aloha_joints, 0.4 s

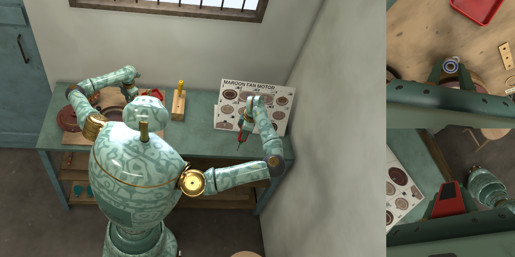R joints 132 54 -110 101 -108 115 -100, 479 -298 297, 0 0 -100, -96 -28 -1, 42. L joints 65 62 -58 97 111 -113 53, 490 385 90, 1 1 -100, -26 -97 -1, 34. Torso joints 294. Base. Camera -551 -440 1547, 58 23 -79, 49 -86 11
[1.131, 1.081, -1.012, 1.697, 1.946, -1.974, 0.918, 0.31, 2.302, 0.949, -1.913, 1.767, -1.892, 2.001, -1.746, 0.38, 0.294, 0.000, 0.000, 0.000]

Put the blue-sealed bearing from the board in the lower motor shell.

[1.038, 1.357, -1.016, 2.113, 1.981, -1.862, 1.050, 0.00, 2.304, 0.948, -1.913, 1.767, -1.892, 2.003, -1.747, 0.29, 0.294, 0.000, 0.000, 0.000]
